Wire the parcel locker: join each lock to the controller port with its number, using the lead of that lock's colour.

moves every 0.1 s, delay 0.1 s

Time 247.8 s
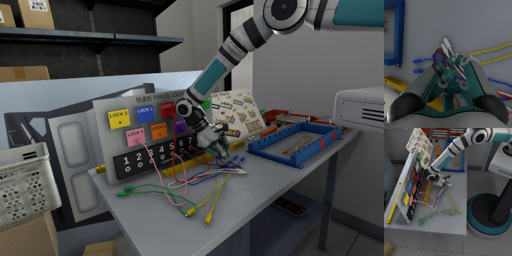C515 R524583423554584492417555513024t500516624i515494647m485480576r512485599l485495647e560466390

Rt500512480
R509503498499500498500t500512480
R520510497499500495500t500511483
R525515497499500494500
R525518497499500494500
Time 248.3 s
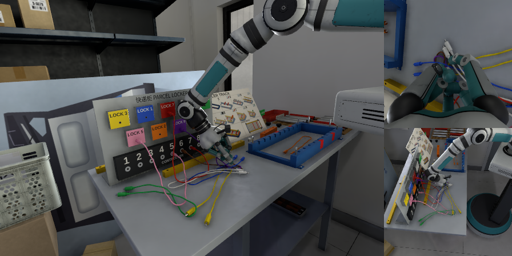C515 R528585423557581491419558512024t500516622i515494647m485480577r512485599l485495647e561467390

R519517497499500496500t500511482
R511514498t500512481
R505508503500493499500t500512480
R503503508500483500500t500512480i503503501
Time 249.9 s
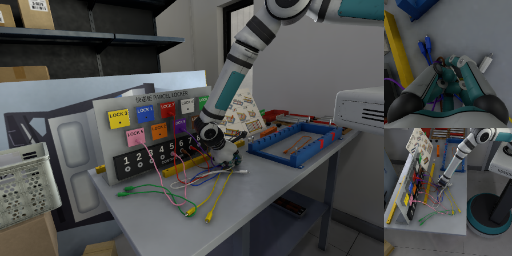C515 R533594436543577546448563443024t500516623i507491645m485480576r512485599l483494648e559461383

R495499508500480500500i512507501l505502497
R495499507500481500500i514510502l501501499
R496499504500486500500t500511483i515510503l499500501
Ri510508503l498499502
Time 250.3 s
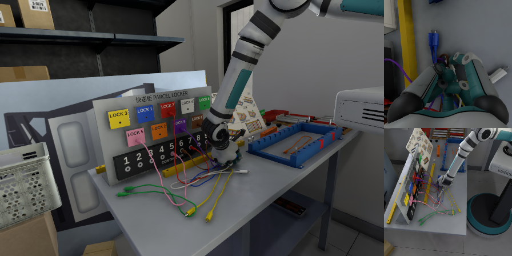C515 R530594440527578557467563430024t500516622i518496646m485480576r512485599l487496645e560457383

Ri499504502
Rt500511481i491499500
Rt500512480i489493500l499500500
Rt500512479i486490499
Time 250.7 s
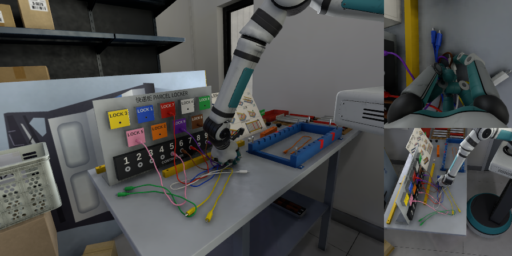C515 R529594440524578558471563428024t500516623i522499648m485480576r512485599l485495647e561457382

Ri485491496
Rt500511483i487494494
Ri496500496
Ri507506500
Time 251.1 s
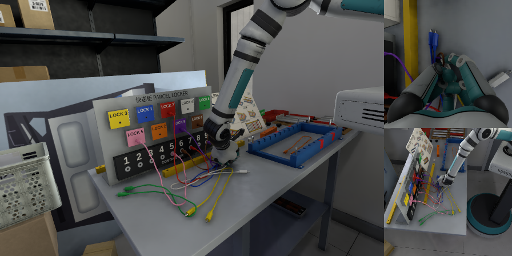C515 R529594440525578558471563428024t500516622i508488646m485480576r512485599l483495647e560457383

Rt500512482i512510501l504501499
Rt500512480i512510500l505501498
Ri508506500l502500499
Ri500500501l499500500
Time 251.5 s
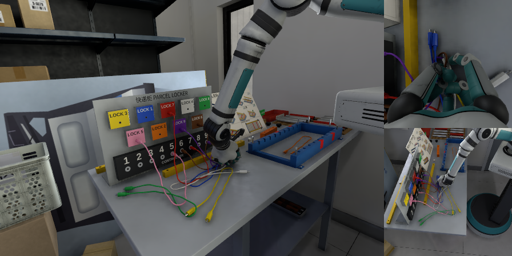C515 R529594440524578558471563428024t500516623i517497646m485480576r512485599l486495646e560457383

Rt500511483i496496502
Ri489494500
Ri494496500
Rt500511482i499500500
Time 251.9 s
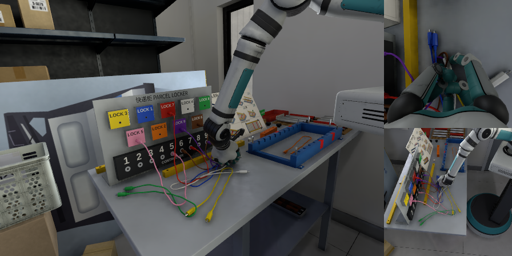C515 R529594440525578558471563428024t500516623i516494647m485480576r512485599l486495646e560457383

Rt500512480i503503499
Rt500512479i505505499l499500501
Ri504503499
Rt500511482i501500500
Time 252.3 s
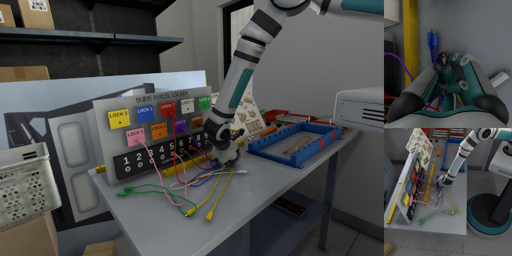C515 R529594440525578558471563428024t500516622i515496646m485480576r512485599l485495646e560457383

Ri499498501
R501499498505503498500
R501499494513509494500l500500499
R500500493514510493500t500512481
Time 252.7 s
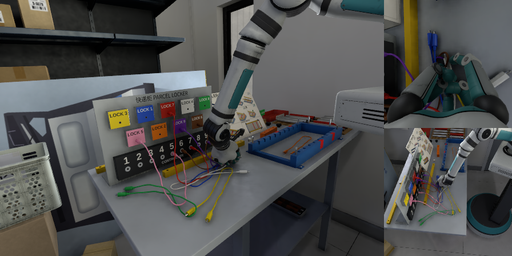C515 R530594440527576560470565430024t500516623i516495647m485480576r512485599l484495647e560458382

R501501495508505496500t500512479
R502501499
Rt500511483
R501500500
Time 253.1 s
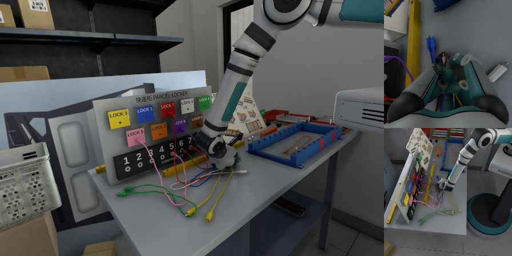C515 R530595438537565566469576443024t500516622i516495647m485480576r512485599l485495646e556465379

hold
Rt500512482
Rt500512481
Rt500512480
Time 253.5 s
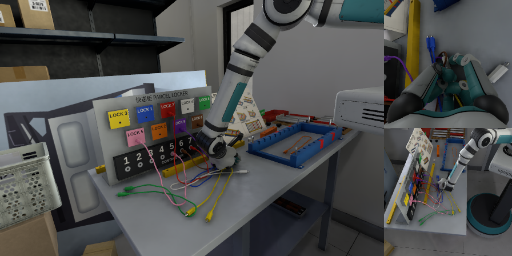C515 R530595438536565566469576443024t500516624i516495647m485480576r512485599l485494646e556466379

R501500499
Rt500511483
hold
Ri499501499
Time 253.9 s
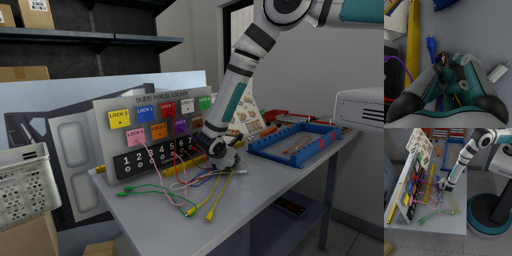C515 R530595438536565566469576443024t500516622i516494647m485480577r512485599l485494646e556466379

Rt500511482
Rt500512481i490504498l509504499
Rt500512480i487505494l512505495
Ri486505493l513505494
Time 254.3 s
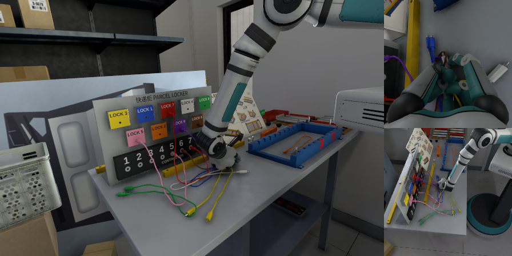C515 R530595438536565566469576443024t500516623i513495647m485480576r512485599l487495647e556466379

Rt500511483i486505491l516506490
Rl516506490
hold
Rt500511481
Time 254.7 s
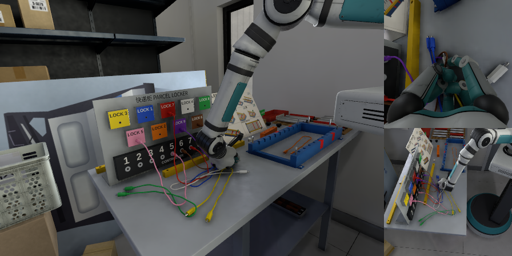C515 R530595438536565566469576443024t500516623i512497646m485480576r512485599l488496647e556466379

hold
Rt500512479
hold
hold
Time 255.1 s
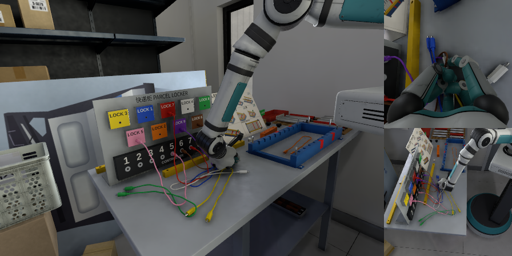C515 R530595438536565566469576443024t500516622i512497646m485480576r512485599l488496647e556466379

R502490501
R502478502499499500500
R502468502495494500500
R502464501491487499500
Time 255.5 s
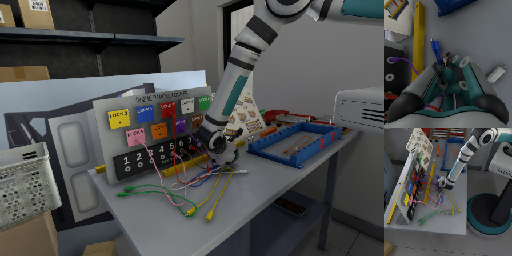C515 R530587439534567566471574439024t500516623i512499646m485480576r512485598l488499646e559457379

R501465500489480499500
R500470499487477499500
R500474499487475499500
R500476499489474500500
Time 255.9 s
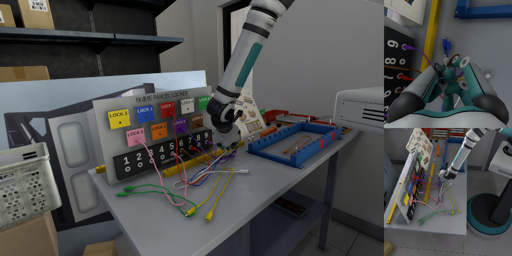C515 R529575439517577561493563423024t500516622i512500646m485480576r512485598l488500646e567442379

R500477499490474500500
R499478498491474501500
R499479498492473502500
R499480498494472502500
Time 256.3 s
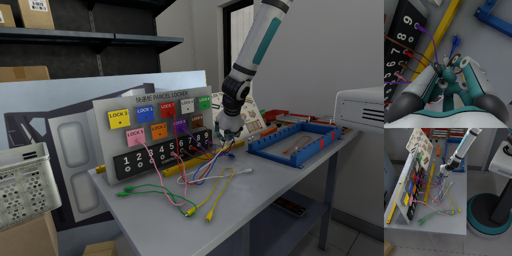C515 R528566438494586551526551418024t500516623i512500646m485480576r512485598l488500646e579428379

R498481498496472503500
R497482498497473503500
R496483497498473504500
R494484497499472504500
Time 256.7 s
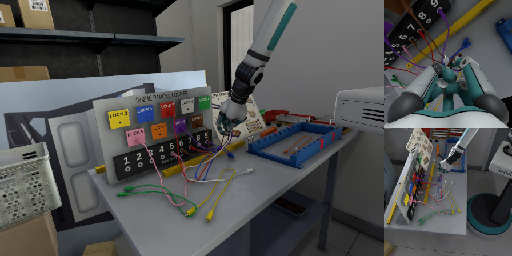C515 R525557437468587537560548436024t500516622i512500646m485480576r512485598l488500646e592419380

R493485496500471505500
R491487495501471506500
R488490495503471507500
R485492494504470507500
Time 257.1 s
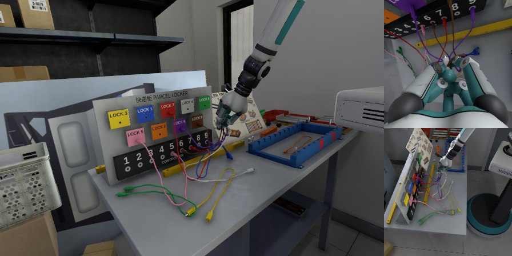C515 R521552435451584522576554463024t500516622i512500646m485480576r512485598l488500646e597417382

R483495493504470507500
R482498493504470508500
R480499492505470509500
R477500490505472510500
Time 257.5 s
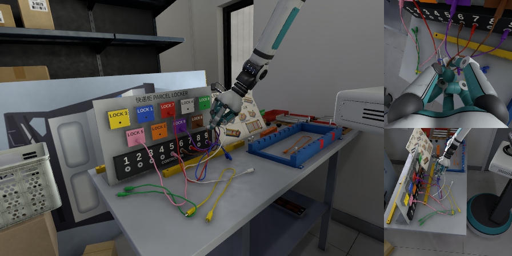C515 R512551431436577500577563503024t500516622i512499646m485480576r512485598l488501646e596420387

R472500487504479509500
R467500484502486507500
R464503483500492505500
R465509483498496503500
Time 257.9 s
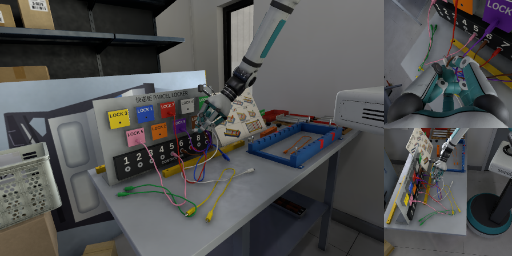C515 R496552424430569483564572528024t500516621i512499646m485480576r512485598l488501645e588428392

R470519485496499502500
R475528488495501501500
R479533490494502501500
R480534491494503501500
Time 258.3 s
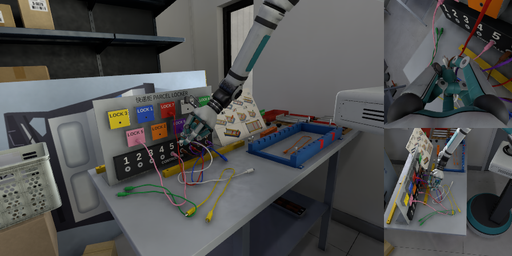C515 R485562418429567479563574524024t500516622i512499646m485480576r512485598l488501645e580436393

R476529491495502501500
R470521491497501503500
R471513496499500504500
R477507502501502503500
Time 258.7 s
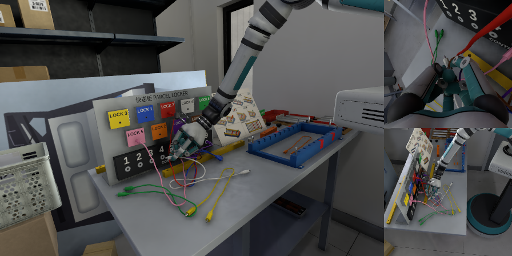C515 R473574414427564476562577517024t500516621i512500646m485480576r512485598l488502645e571450394

R488503506502509496500
R500502506502517489500
R506500504502523486500
R507500504504527485500
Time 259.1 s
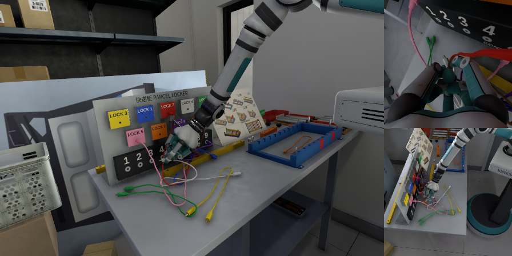C515 R469576417430571490571570507024t500516622i512500646m485480576r512485598l488502645e567452391

R505501505505528486500
R505502504506529487500
R504502504507528490500
R503501504508527493500
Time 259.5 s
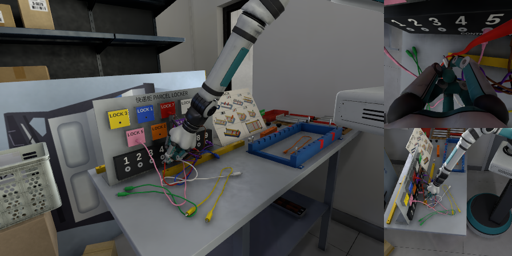C515 R471578420448582522580556480024t500516622i512499646m485480576r512485598l488502645e564448381

R502502505509526495500
R501503505509526496500
R499503506509526498500
R498504508510524500500
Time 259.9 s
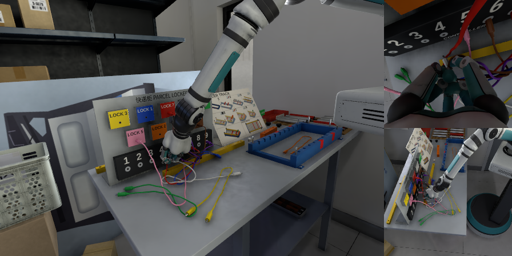C515 R471580423467581549571555456024t500516622i511499646m485480576r512485598l488502645e559452373

R496505511507516500500
R494505513503507500500
R496502510
hold
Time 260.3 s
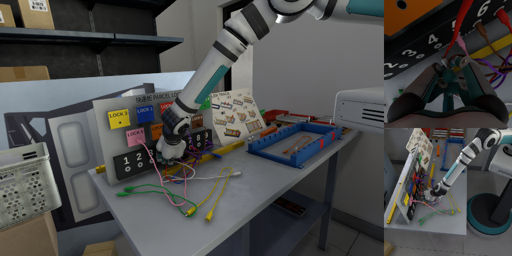C515 R468582429478577560561559448024t500516622i511498646m485480576r512485598l489503645e554463371

hold
hold
hold
hold
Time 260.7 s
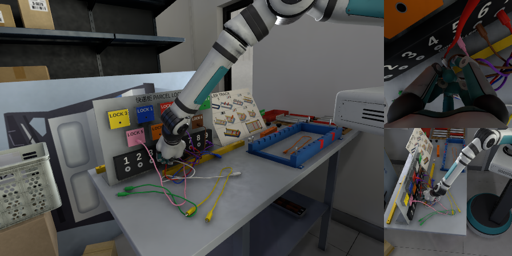C515 R468582429478576561562559448024t500516621i511497646m485480576r512485598l489503645e554464371

R500500502504502504500
R499501505508504508500
R498502505509505509500
R498501505508504508500
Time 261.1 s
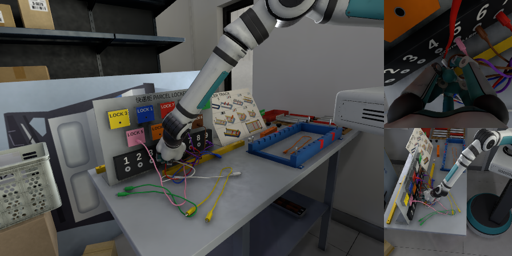C515 R467582431475570567555567450024t500516622i511497646m485480576r512485598l489503645e553465371

R499500503505502505500
R500500501502501502500
hold
R501498499
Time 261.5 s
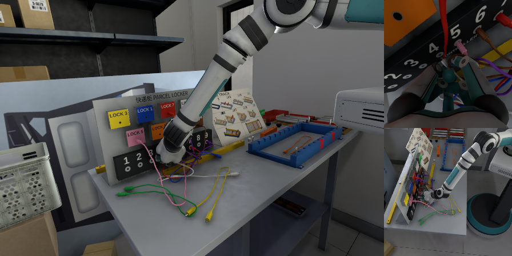C515 R466583432473564572549573453024t500516621i511497646m485480576r512485598l489503645e552468370

hold
R501498500
R501499502
R500499504
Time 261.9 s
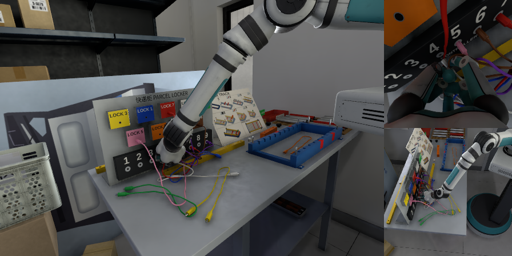C515 R466583432473564572549573453024t500516623i511497646m485480576r512485598l489503645e552468370

R499498504
R498498504
R498498503
R499499502
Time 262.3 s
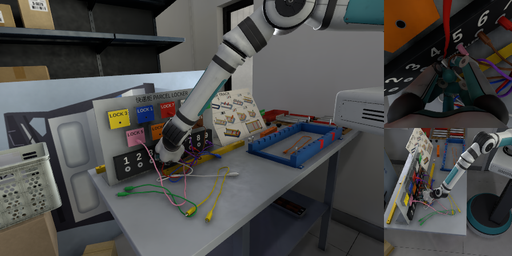C515 R465583434473564572549573453024t500516622i511497646m485480576r512485598l489504644e552469371

hold
hold
hold
R500499501
R499499501
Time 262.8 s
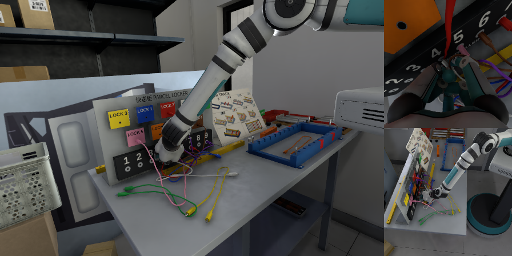C515 R465583434473564572549573453024t500516621i512497646m485480576r512485598l490505644e552470371

R499498502
R499497501
R498497499
R496498498
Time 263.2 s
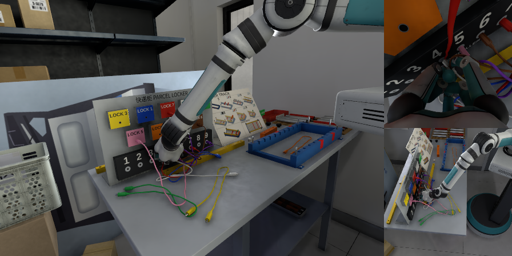C515 R464582435473564572549573453024t500516622i513498646m485480576r512485598l491505643e552470371

R496500499
hold
R498498501
hold
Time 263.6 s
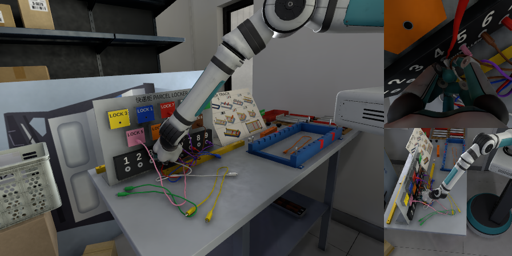C515 R463582434473564572549573452024t500516621i514500646m485480576r512485598l491505643e552471371

R499499501
R499501501
hold
hold
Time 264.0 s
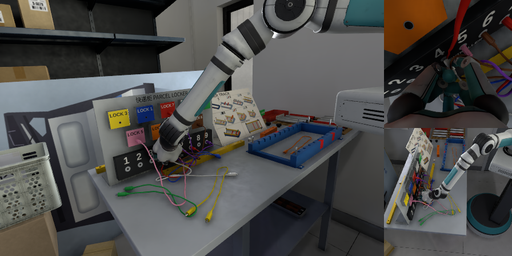C515 R463583434473564572549573452024t500516623i514501646m485480576r512485598l492505643e552472371

R499498501
R499497501
hold
hold
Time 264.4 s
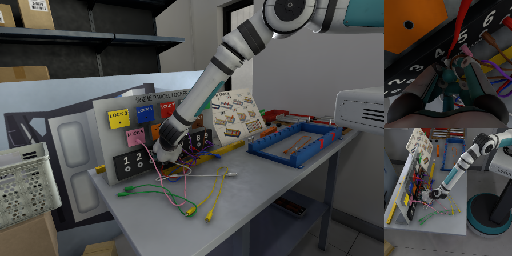C515 R463582434473564572549573453024t500516622i514501646m485480576r512485598l492505643e552471371

hold
R498497501
R497496501
R497496501
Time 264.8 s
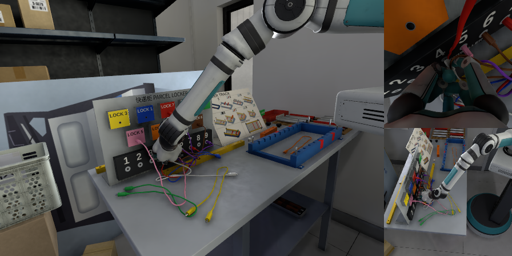C515 R463582434473564572549573452024t500516621i514502646m485480576r512485598l492505643e552471371

hold
R498501502
R498503502
R499502501
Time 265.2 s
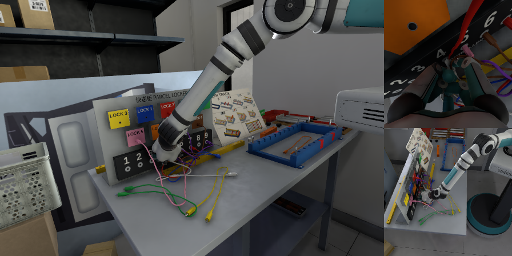C515 R463583434473564572549573452024t500516622i515502646m485480576r512485598l492505643e551472371

hold
R499498501
R499497502
hold
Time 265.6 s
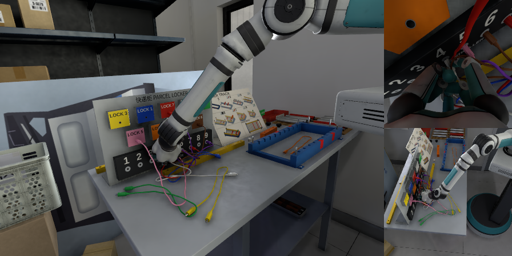C515 R462583434473564572549573452024t500516621i515503646m485480576r512485598l492505643e551472370

hold
R499498501
hold
Ri503499500r500498495l493498501
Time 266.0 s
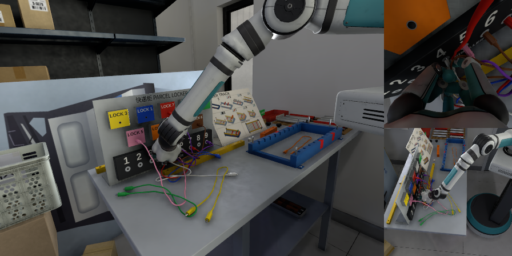C515 R462582434473564572549573452024t500516622i515503646m485480576r512485598l492505643e551472371

Rt500512479i504499500l492498501
Ri505498500l492497501
Rt500511482i504497500l492497500
Ri502496501l495499500
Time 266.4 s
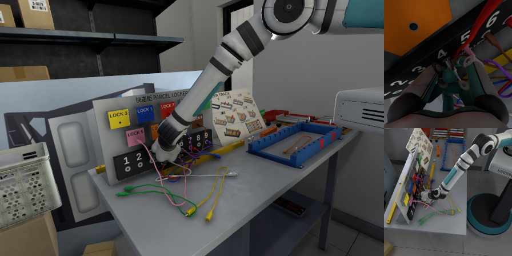C515 R462582435473564572549573453024t500516621i519503646m485480576r512485598l485502644e551472371

Ri499497501l498500500
Ri496499501l500500501
Rt500512480i496501500
Rt500512479i494502499
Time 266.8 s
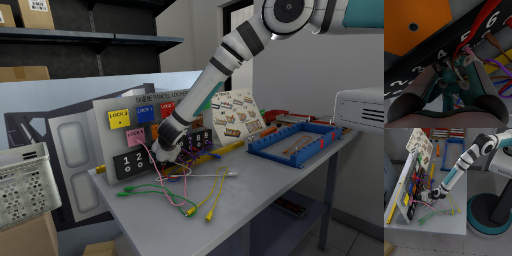C515 R462582435473564572549573453024t500516623i519501647m485480576r512485598l482501644e552472371

Ri492503498
Rt500511482i492503497
Rt500511483i492502497
Ri494500496
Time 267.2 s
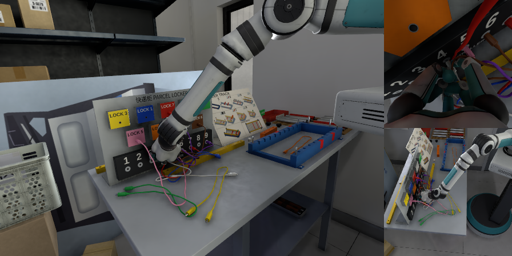C515 R462582435473564572549573453024t500516622i515503647m485480576r512485598l482501644e552472371

Ri497499497
R502499498499499499500t500512480i501497498
R505500496497498497500i502496499
R508501493495498496500i503496500
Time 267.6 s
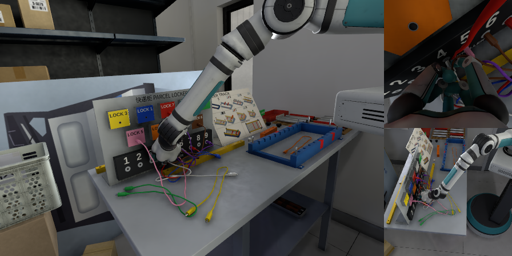C515 R463583434473566570551571452024t500516622i516501645m485480576r512485598l482501644e552471371

R510501492495498495500t500511483i503498501
R510502492495497494500i502501502
R508502494495498495500i500503502
Rt500511482i498502501l501499501
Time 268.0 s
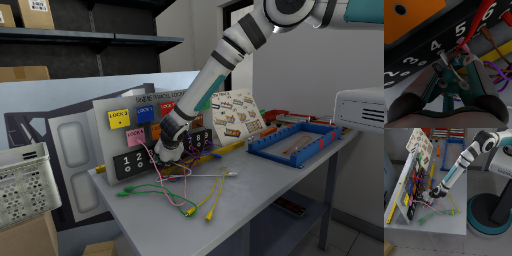C515 R466584431476573565558564449024t500516623i519499647m485480576r512485598l482501644e553468371

Rt500512481i497498500l502497502
Rt500512479i498496499l502496502
R503499498499499499500i499496500l502496501
R505499496498498498500t500511483i499497500
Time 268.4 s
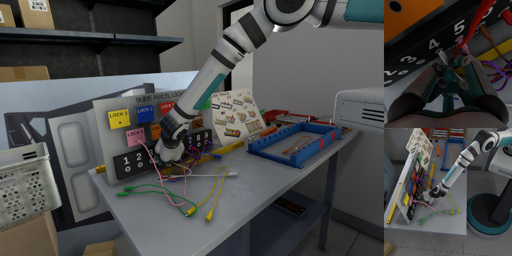C515 R467584431477574563559562448024t500516622i516498647m485480576r512485598l483498646e553467371

R505499495498498498500l501498500
hold
R502499499499500500500t500511482i500499500
Rt500512481
